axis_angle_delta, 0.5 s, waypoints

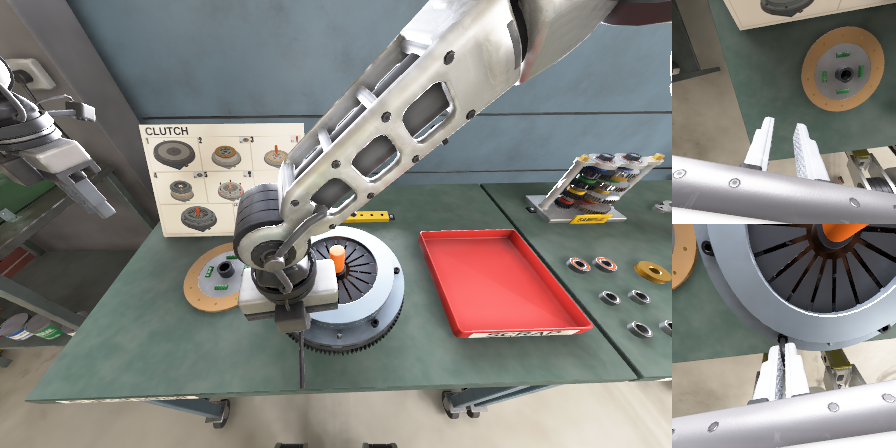R 261 55 140, 0 -1 -100, 14 -99 1, 5. L 419 419 233, 0 0 -100, -34 -94 0, 24. Base. Head 0 45. Camera 121 0 491, 71 0 -71, 0 -100 0

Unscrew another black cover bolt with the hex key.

right position: 0.4 -0.5 0.0; rotation: 0.00 0.01 1.00 66.3; gripper: 0.0
left position: 0.0 0.0 0.0
base: 0.0 0.0 0.0
